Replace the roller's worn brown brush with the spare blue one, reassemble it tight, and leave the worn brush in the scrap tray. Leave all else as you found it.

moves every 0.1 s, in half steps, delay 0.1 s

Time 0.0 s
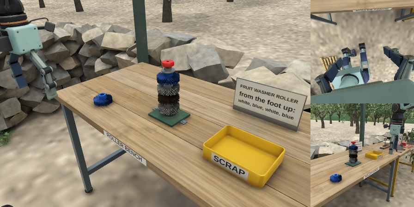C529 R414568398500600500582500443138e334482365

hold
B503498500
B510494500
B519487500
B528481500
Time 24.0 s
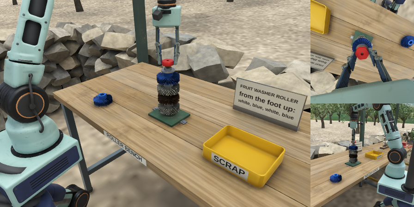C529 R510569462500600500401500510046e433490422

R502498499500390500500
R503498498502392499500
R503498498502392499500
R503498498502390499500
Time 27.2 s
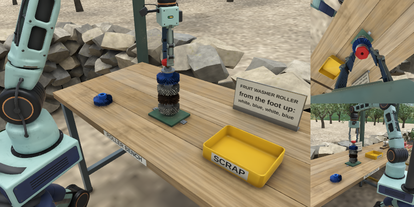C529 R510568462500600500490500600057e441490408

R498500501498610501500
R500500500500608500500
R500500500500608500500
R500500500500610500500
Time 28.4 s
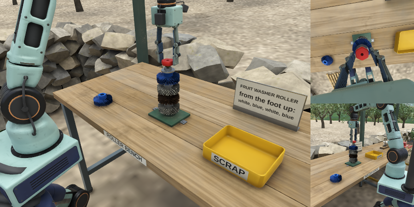C529 R510569462500600500571500430057e436490415

R500500500498610501500
R500502500500610500500
R500500500500610500500
R500500500500610500500
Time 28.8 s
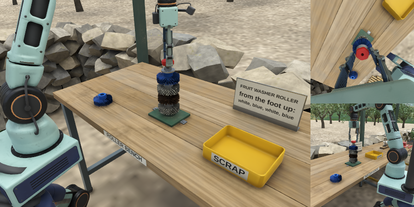C529 R510569462500600500498500400057e435490417

R500500500500610500500
R500500500500608500500
R500500500500608500500
R500500500500610500500
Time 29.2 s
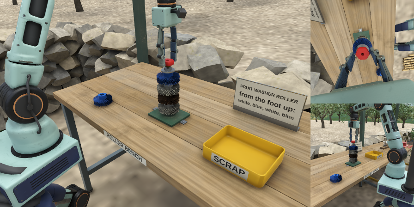C529 R510568462500600500426500433057e434490419

R500500500500610500500
R500500500498610501500
R500500500500608500500
R500500500500610500500
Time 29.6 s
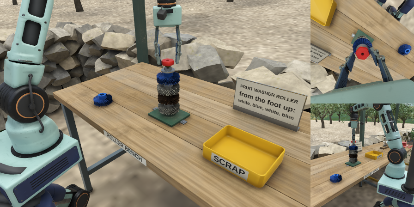C529 R510568462500600500400500509057e432491422

R500500500500600500477
R500502500500558500500
R500500500500504500500
R500498500500450500500
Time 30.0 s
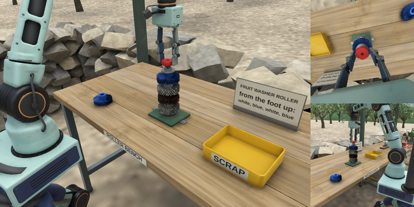C529 R510569462500600500427500569049e431491424

R502498499500410500500
R502498499500394500500
R502498499500390500500
R502498499502390499500
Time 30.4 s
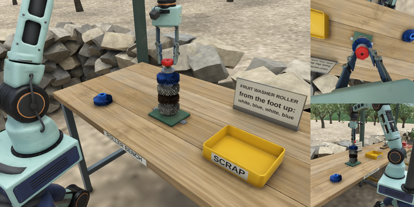C529 R510569462500600500402500520046e432491423

R502498499502390499500
R502496499500390500500
R502496499500390500500
R503496498502390499500
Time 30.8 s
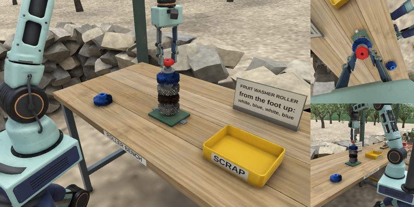C529 R510569462500600500418500442046e433490420

R504496499502392499500
R504496499502390499500
R504496499502390499500e510498483
R503496500502392499500
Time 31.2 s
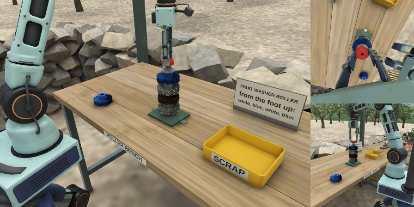C529 R510569462500600500487500401046e435490418

R503494500502392499500
R503494500502390499500
R503494500502390499500
R503494500502390499500
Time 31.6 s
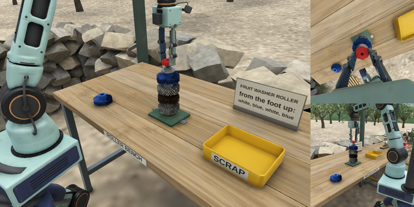C529 R510569462500600499563499422046e436490415

R503494500503388500500
R503494500503390500500
R503494500503390500500
R501492502503392500500
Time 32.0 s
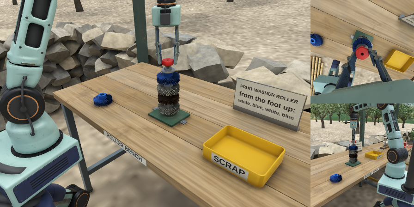C529 R510569462500600499600499494046e438490413

R501492502501390502500
R501492502501390502500
R501492502501390502500
R501492502500390500500
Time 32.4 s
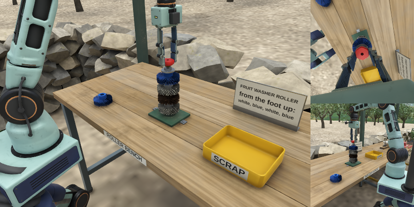C529 R510568462501600500573500569046e439490411

R500492500500390500500
R500492500500390500500
R500492500500398500500
R500492500500434500500
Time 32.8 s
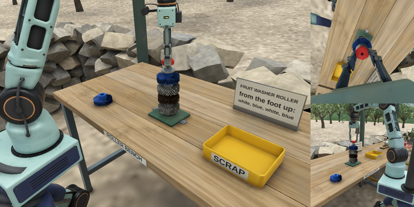C529 R510568462500600500500500600046e440490409

hold
hold
R500500500500500500500
R500500500
R500498500500502500500
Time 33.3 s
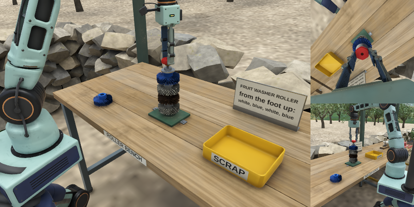C529 R510567462500600500471500596046e441490408

R499482498500514500500
R505466497500530500500
R532460482500550500500
R563468468501568502500
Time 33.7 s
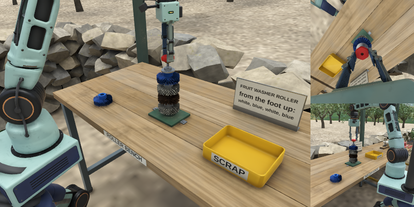C529 R511564462501600500482500598046e441490408

R585484457501578502500
R590502453500578500500
R590520453499578498500
R585536454499580498500
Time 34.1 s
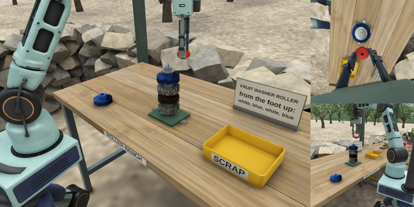C529 R527560453500600501536500593046e450496410

R574556462500580500500
R556576472500578500500
R536592482499578498500
R519600489499578498500
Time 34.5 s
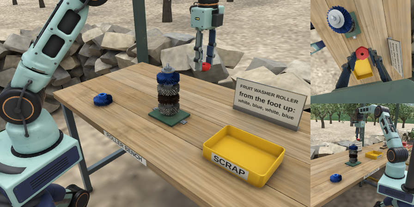C529 R542571445499600501582500557046e461504412

R508600497499580498500
R502604499500580500500
R500604500500580500500
R500604500500576500500
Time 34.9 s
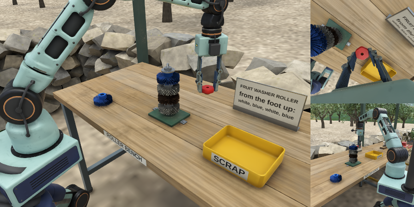C529 R545593443500600500600500501046e464507415

R500604500500556500500
R500598500500532500500
R500580500500514500500
R498558501
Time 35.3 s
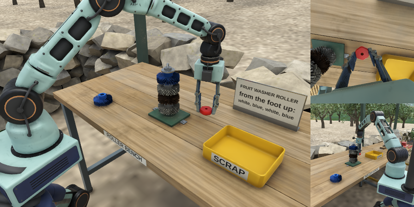C529 R545616443500600500592500460046e468512419

R498532501
R500512500
R500504500
R500504500500500500516
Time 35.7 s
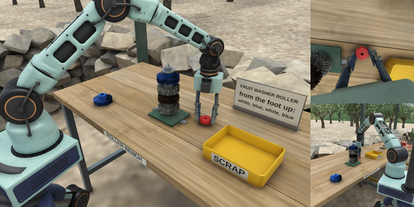C529 R545624443500600500591500459046e470515420

hold
hold
hold
hold
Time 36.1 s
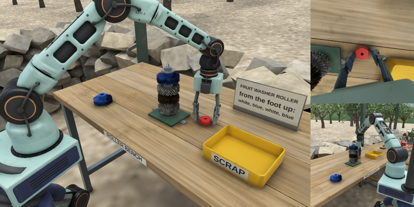C529 R545625443500600500591500459062e470516420

hold
R500482500
R500458500
R500426500
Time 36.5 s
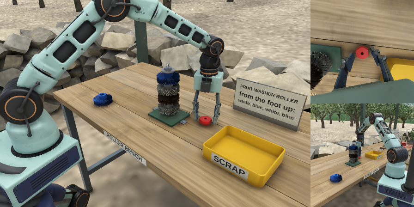C529 R545622443500600500591500459062e470515420

R500406500
R500396500
R500396500
R500396500
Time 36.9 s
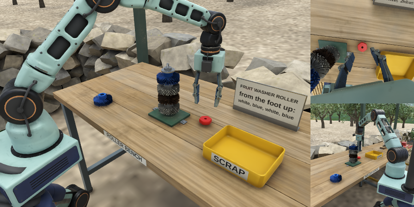C529 R545602443500600500591500459062e465509418

R499394498
R496394501
R489396505500500500484
R472404515
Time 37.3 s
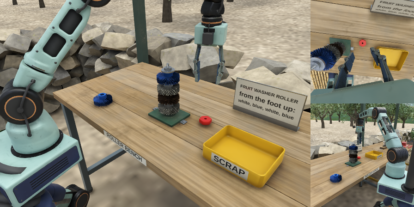C529 R545579444500600500591500459062e461505416

R454412525
R436432534
R421452541
R410474547
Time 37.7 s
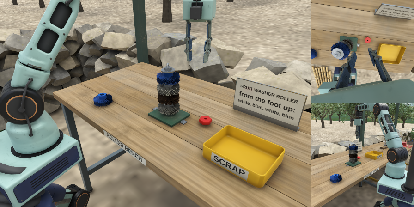C529 R533562450501600500591500459046e453499416

R409492548
R412510548
R421524541
R453546524
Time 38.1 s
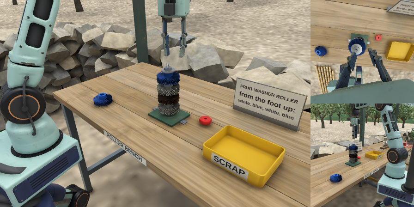C529 R514561460501600500591499459046e439491416

R484560509
R498556501
R500538500
R500518500
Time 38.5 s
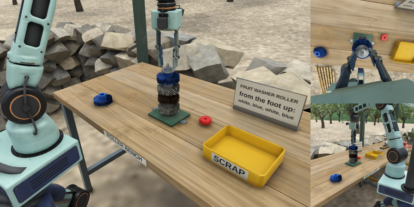C529 R510573462500600500591500459046e436490416

R503506500
hold
R500500500500500500470
hold
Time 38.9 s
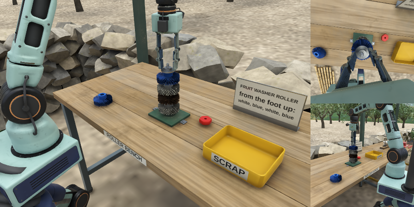C529 R510574462500600500591500459046e437490416

hold
hold
hold
hold
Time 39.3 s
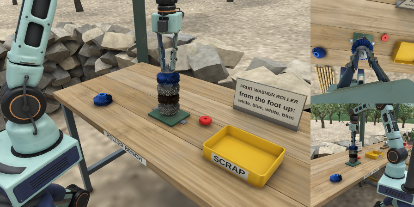C529 R510574462500600500591500459027e437490416

hold
hold
R499488498
R499474498
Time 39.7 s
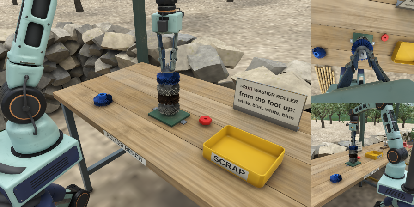C529 R510574462500600500591500459027e437490416

R500450500
R498434504
R485436528
R469454556
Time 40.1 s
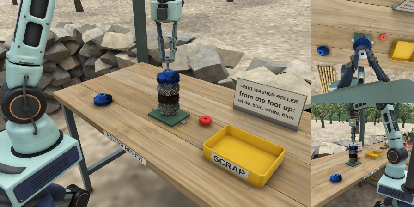C529 R510563463500600501591500458027e435490415

R456476580
R451498589
R451518589
R453536585
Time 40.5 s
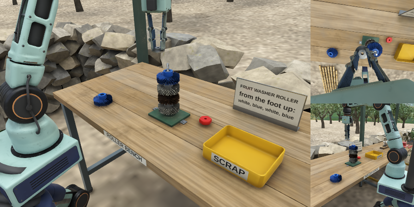C529 R500559480500600500591500459027e435491421

R461558572
R471578555
R481594536
R488602518
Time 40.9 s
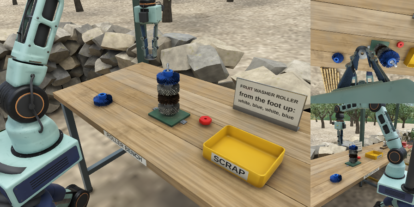C529 R493573495500600500591500459027e435494428

R496604508
R500604503500500500500
R500606500
R500606497
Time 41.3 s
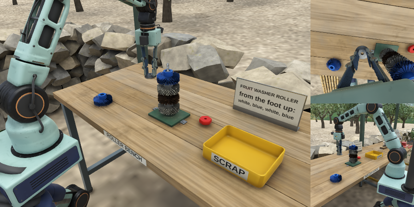C529 R492596497500600500591500459027e438497432

R500606497
R500602500
R500582500
R500560500
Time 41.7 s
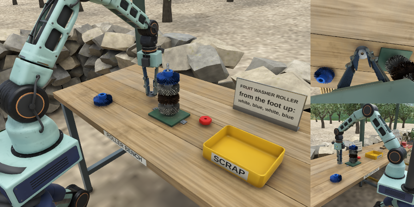C529 R492619496500600500591500459027e443503438

R500532500
R500512500
R500502500
R500502500500500500517
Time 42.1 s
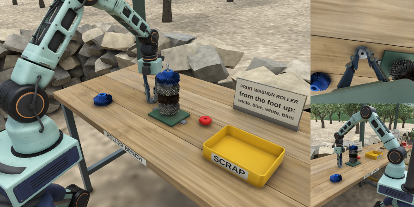C529 R492625496500600500591500459027e445506441

hold
hold
hold
hold
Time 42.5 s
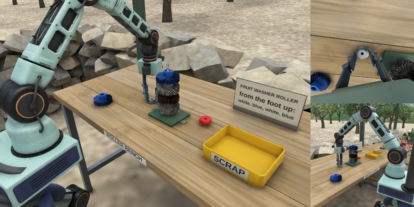C529 R492626496500600500591500459044e445506441

hold
R500480500500502500500
R500458500500504500500
R500428500500508500500
R500406500500512500500
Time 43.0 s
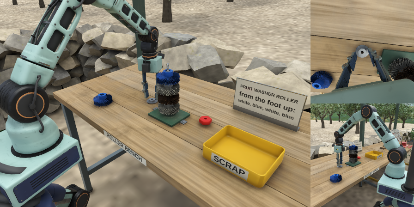C529 R492621496500600500590500457044e444504439

R500392500500514500500
R499394498498512501500
R500394500498512501500
R500394500500512500500
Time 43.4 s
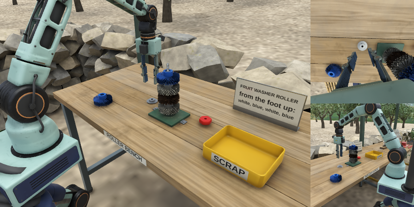C529 R492599496500600500586500449044e438498434

R504392495500512500500
R508396487498514501510
R517402473498514501500
R526412454500512500500
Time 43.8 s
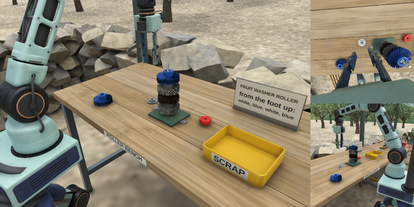C529 R492576495500600500581500441044e435494430

R537432432500512500500
R544456420498514501500
R551478412498514501500
R551494410500512500500
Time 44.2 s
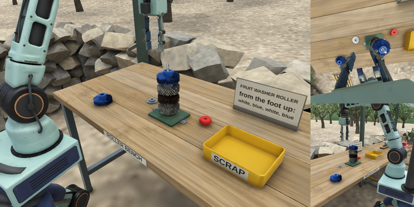C529 R500561482500600500575500433054e434491423

R545516419500510500500
R537540432500508500500
R522566462
R508580487
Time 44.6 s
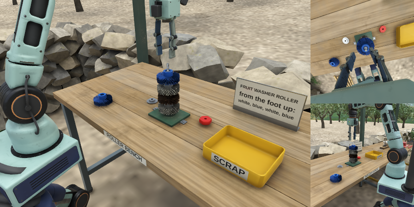C529 R509564464500600501569501428054e435490417

R500570500
R498548501
R500522500
hold
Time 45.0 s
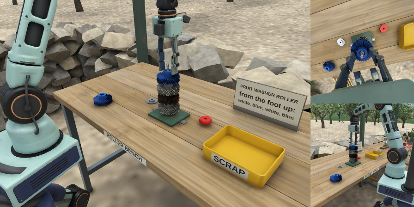C529 R510578462500600500569500427054e436490418

hold
R500500500500502500467
hold
hold
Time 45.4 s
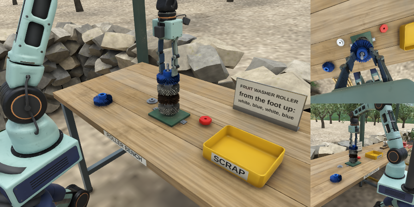C529 R510579462500600500568500427054e436491418

hold
hold
hold
hold
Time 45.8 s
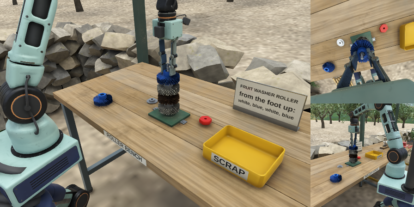C529 R510579462500600500568500427032e436491418

hold
hold
hold
R500488500
R500474500
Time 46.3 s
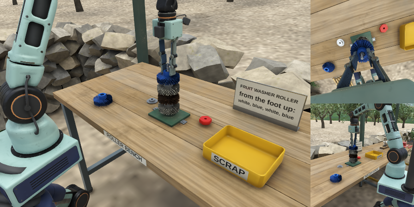C529 R510579462500600500568500427032e436491418

R500450500
R500432500
R500420500
R494420502
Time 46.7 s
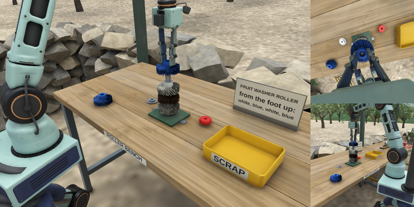C529 R510567462500600500568500427032e435490417

R468434513
R441450527
R417472539
R407496542
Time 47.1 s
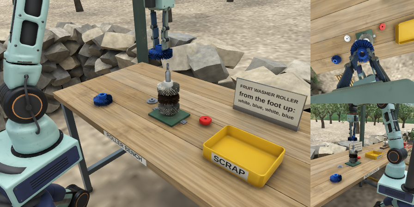C529 R502554466501600500568500427032e431488415

R405516543
R410530539
R422552536
R438572530
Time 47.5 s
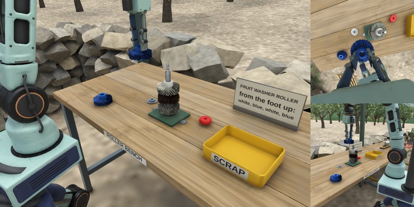C529 R482559475501600500568500427032e421485412

R458590520
R475600510
R490604503
R498604501500500500500
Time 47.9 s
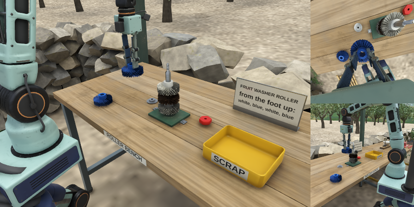C529 R474579479500600500568500427032e420485413

R500604500
R500604500
R500606500
R500602500
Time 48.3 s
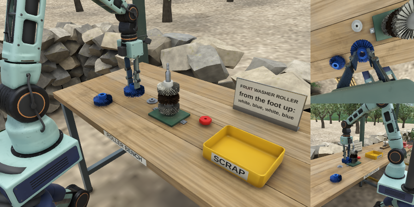C529 R474602479500600500568500427032e424487420

R500584500
R500560500
R499532498
R502512499
